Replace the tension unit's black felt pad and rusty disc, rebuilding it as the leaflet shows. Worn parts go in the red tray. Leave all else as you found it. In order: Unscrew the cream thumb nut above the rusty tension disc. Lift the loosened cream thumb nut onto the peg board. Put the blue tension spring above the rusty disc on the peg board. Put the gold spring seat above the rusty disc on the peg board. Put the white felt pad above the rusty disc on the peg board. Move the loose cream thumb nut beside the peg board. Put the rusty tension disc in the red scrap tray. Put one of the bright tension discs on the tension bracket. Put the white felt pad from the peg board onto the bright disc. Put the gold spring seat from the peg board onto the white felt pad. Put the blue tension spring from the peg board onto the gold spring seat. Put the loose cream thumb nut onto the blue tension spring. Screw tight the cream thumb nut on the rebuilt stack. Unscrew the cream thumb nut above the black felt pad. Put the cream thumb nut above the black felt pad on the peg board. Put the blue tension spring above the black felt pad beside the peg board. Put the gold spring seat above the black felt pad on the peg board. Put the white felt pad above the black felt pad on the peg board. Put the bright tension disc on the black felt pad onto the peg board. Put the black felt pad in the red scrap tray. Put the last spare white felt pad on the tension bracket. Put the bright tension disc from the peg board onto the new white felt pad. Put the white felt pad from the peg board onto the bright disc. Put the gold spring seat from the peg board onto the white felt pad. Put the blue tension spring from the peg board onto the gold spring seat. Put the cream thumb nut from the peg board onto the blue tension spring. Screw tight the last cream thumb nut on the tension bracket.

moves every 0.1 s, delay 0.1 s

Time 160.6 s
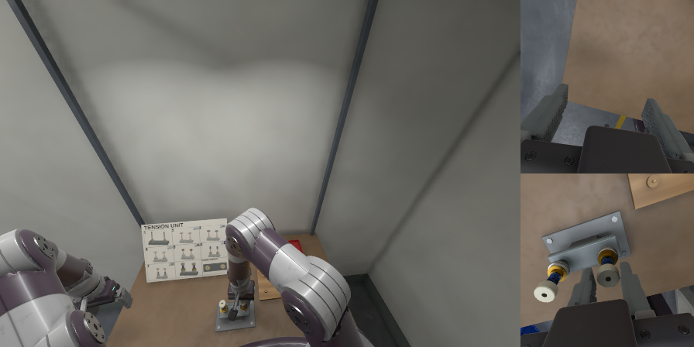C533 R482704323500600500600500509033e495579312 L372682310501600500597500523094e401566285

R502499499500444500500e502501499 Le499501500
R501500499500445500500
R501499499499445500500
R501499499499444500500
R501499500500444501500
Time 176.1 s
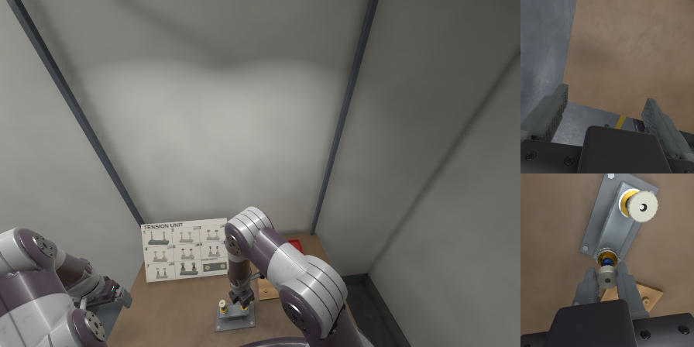C533 R482704323500600500446500584025e494579312 L372681310501600500597500523094e401565285

R502499499500556500500
R502499499500556499500
R502499498500555499500
R502499498500555500500
R502499498500556500500
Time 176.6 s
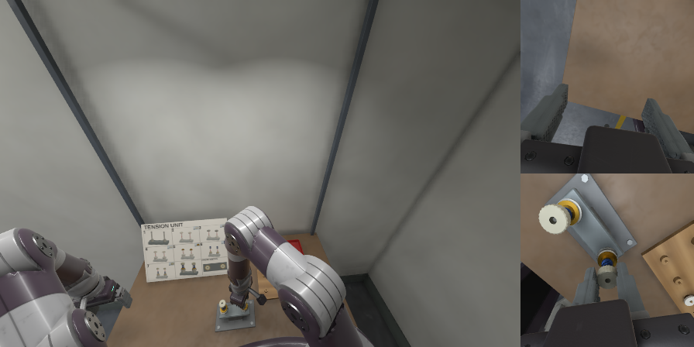C533 R482704324500600500543500590025e494579312 L372681310501600500597500523094e401565285

R501499498500556500500e502501497 Le498501501
R501499498500556500500
R501499498500555500500
R501499498500555500500
R501499498500556499500
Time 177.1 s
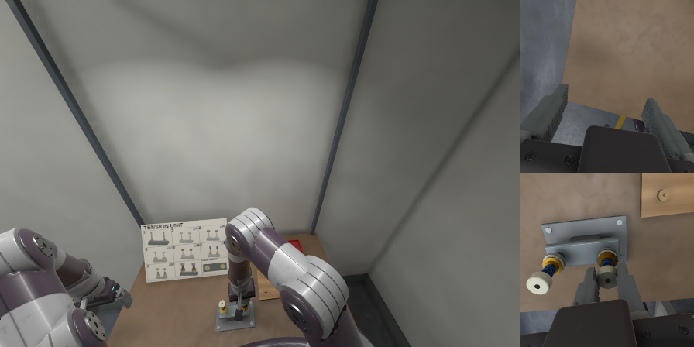C533 R482704324500600500600500509025e495579312 L372682310501600500597500523094e400565285

R501499498500556499500
R501499498500555500500
R500499498500555500500
R500499498500556500500
R500499498500556500500e502501497 Le500501502
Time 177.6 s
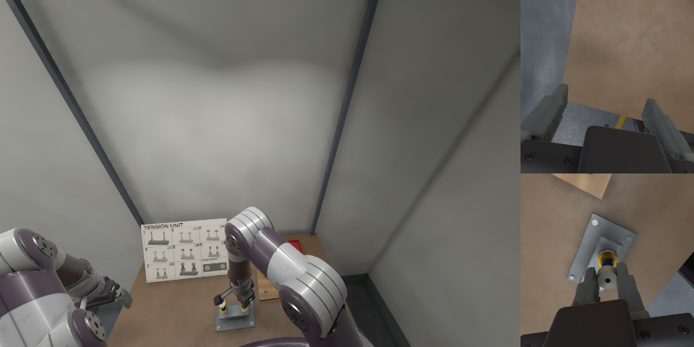C533 R482704324500600500559500420025e494579312 L372682310501600500597500523094e400565285

R500499498500556500500
R500499498501555500500
R500499499501552500500
R500498499500533500500
R500498499500512500500
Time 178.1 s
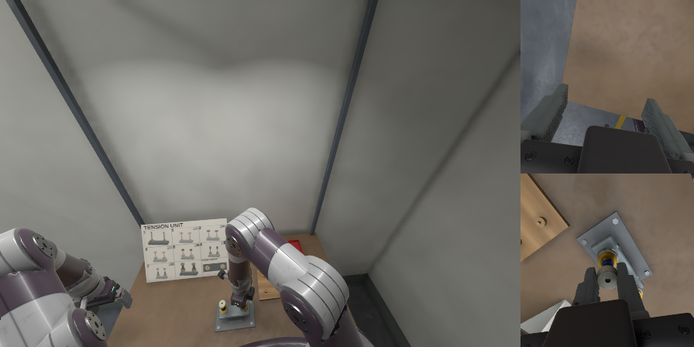C533 R482704323500600500463500407025e495580312 L372682310501600500597500523094e400565285

hold
hold
R500499499500502500514
R500499499500499500508
R501500499500479500500
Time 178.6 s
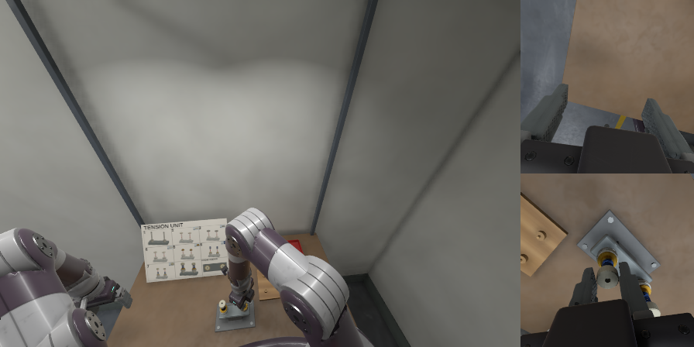C533 R482704323500600500452500412039e495580312 L372682310501600500597500523094e400565285

R501500499500457501500
R501499500500447501500
R502499500500445500500
R501499499500444500500
R501499499500444500500
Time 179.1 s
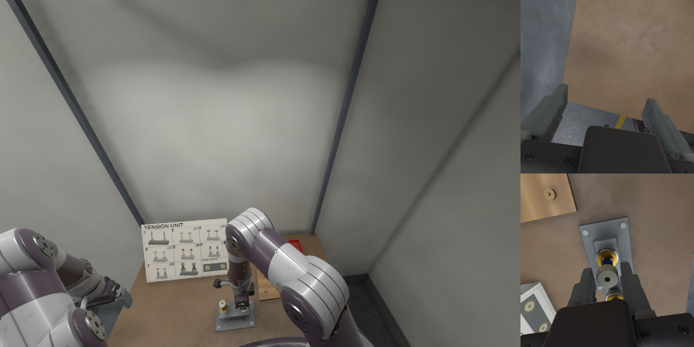C533 R482704324500600500521500402033e495580312 L372682310501600500597500523094e401565286

R501499499500445500500
R501500499499445500500
R501500499499445500500
R501499500500445501500
R502499499500444501500
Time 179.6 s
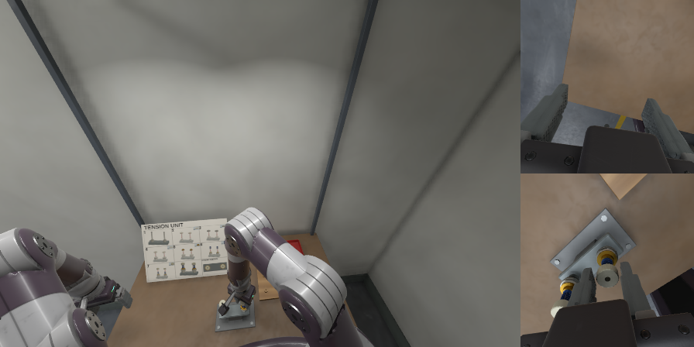C533 R482705323500600500595500468033e494580312 L372682311501600500597500523094e401565286

R502499499500444500500
R501499499500444500500
R501499499500445500500
R501500499500445500500
R501500499500444500500
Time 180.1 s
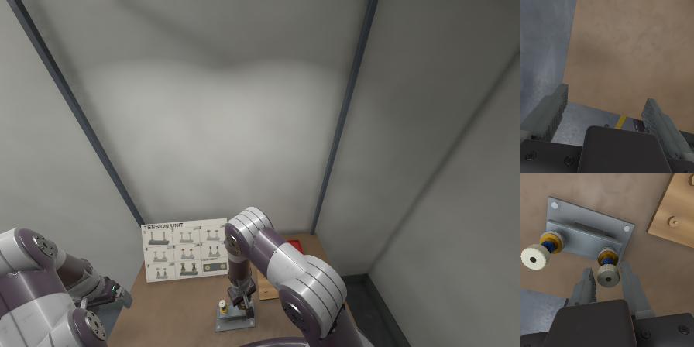C533 R482704323500600500576500565033e494579312 L372682310501600500597500523094e401565286

R501499500500444500500
R501499500500445500500
R501499499500445500500e502501498 Le499501500
R502499499500444500500
R502499499500444500500
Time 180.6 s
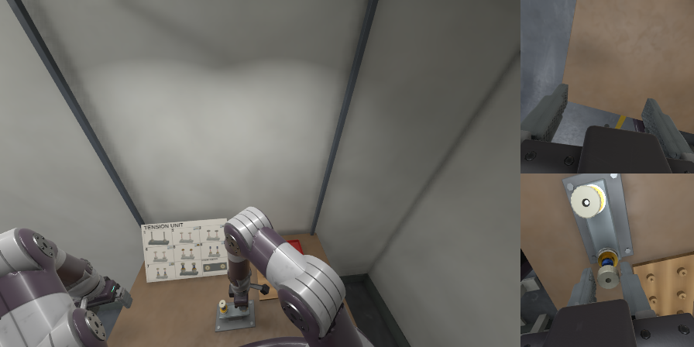C533 R482704323500600500484500599033e494580312 L372682310501600500597500523094e401565286

R501499500500445500500
R500500500500445500500
R501500499500445500500
R502499499500445501500
R501499500500444501500e502500499 Le499501500
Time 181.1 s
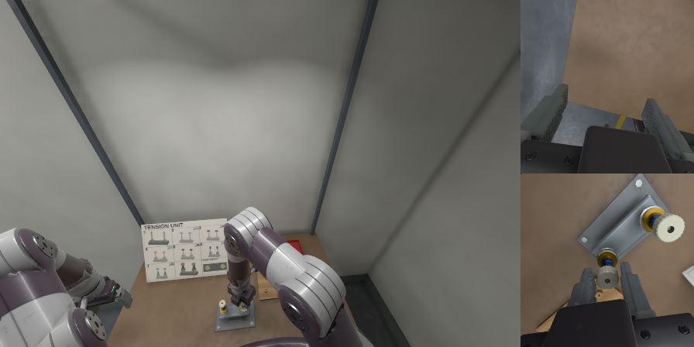C533 R482705323501600500407500537033e494580312 L372682310501600500597500523094e401565286

R501499499500444500500
R501499499500448500486
R501499499500466500500
R500500500500488500500
R500500499500518500500
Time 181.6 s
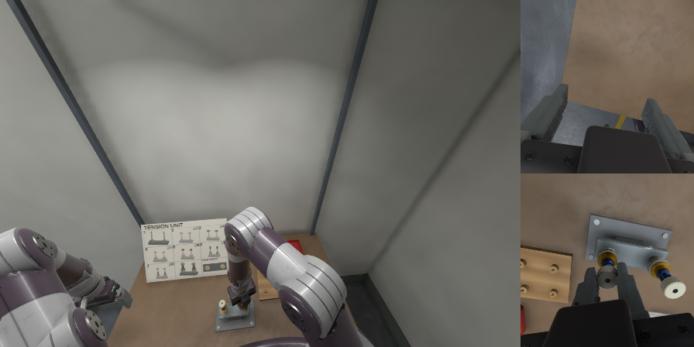C533 R482704323500600500413500450025e494579312 L372682310500600500597500523094e400565286

R500500499500542500493
R500500500500553500504
R501500500500554500500
R501500500501555500500
R501500500501555500500
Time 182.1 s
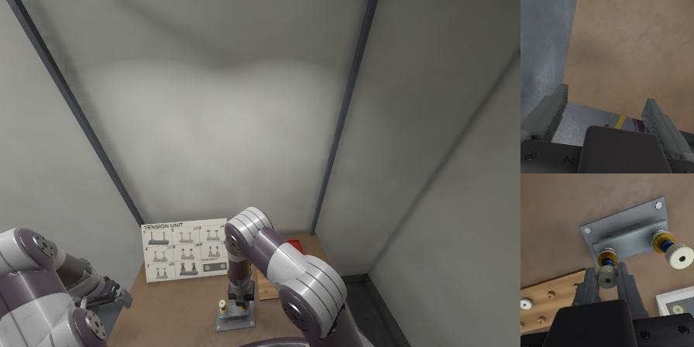C533 R482704324500600500401500513025e494579313 L372682311501600500597500523094e400565286

R501500499500555500500
R501500499500554500500
R501500499500554500500
R502500499500554500500
R502499499500554500500
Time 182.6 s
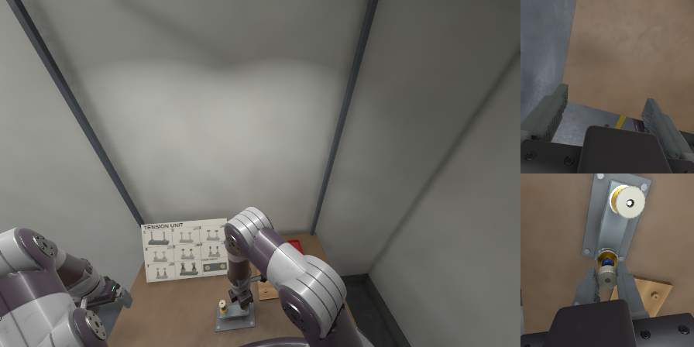C533 R482704323500600500459500591025e494579312 L372682310501600500597500523094e401565286

R502499499500553500500
R502499499500553500500
R502499498500554499500e501501498 Le499501500
R502499498500554499500
R502499498500554500500
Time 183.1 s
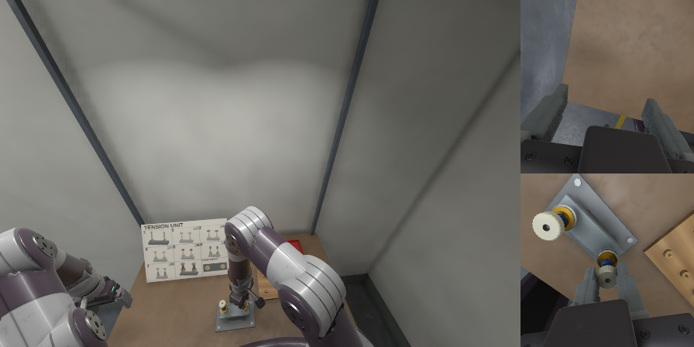C533 R482704324500600500554500584025e494579312 L372682310501600500597500523094e401565285

R502499498500554500500
R501499498500553500500
R501499498500553500500
R501499498500554499500
R501499497500554499500
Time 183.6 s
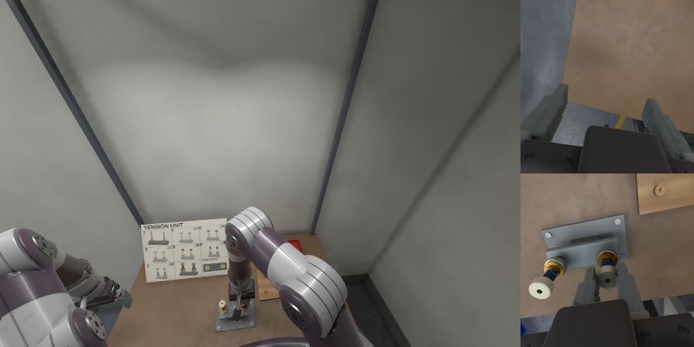C533 R482704324500600500600500501025e494579312 L372682310501600500597500523094e400565285

R501499498500554500500
R500499498500554500500
R500499498500554500500
R501499499501554500500e502501497 Le500500501
R502499499501551500500
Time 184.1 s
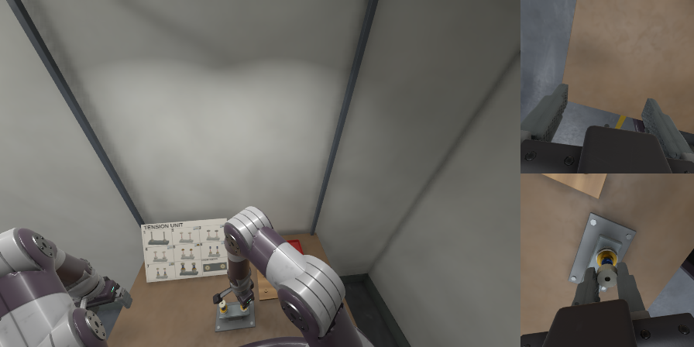C533 R482704323500600500555500417026e494579313 L372682310501600500597499523094e401565286

R502499499500532500500
hold
hold
R502499498500501500500
hold
hold
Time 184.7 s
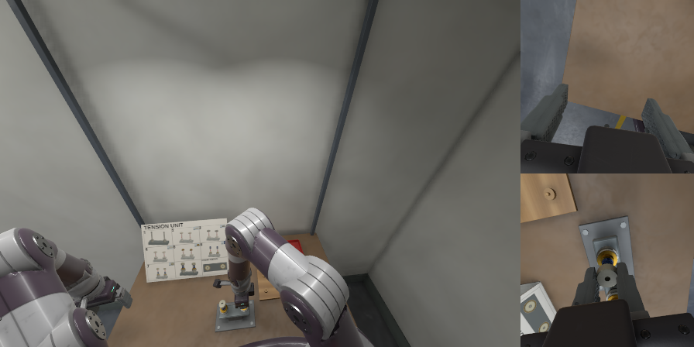C533 R482704323500600500511501401025e495580312 L372682310501600500597500523094e401565286

R502499499500522500500
R502499499500540500500
R502499498500531500500
R501499498500512500500
hold
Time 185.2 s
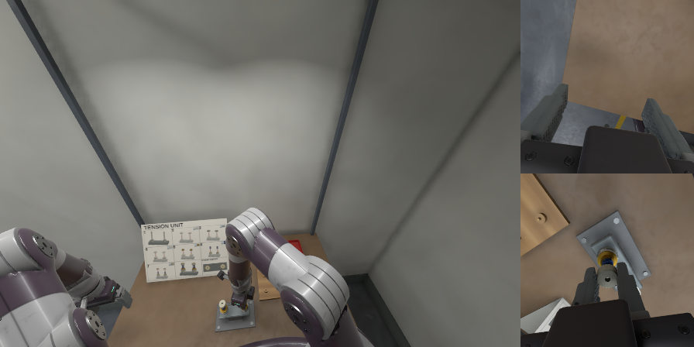C533 R482704324500600501473500404025e495580312 L372682310501600500597500523094e401565286

hold
R501499498499500500515
hold
R501499499500500500500
hold
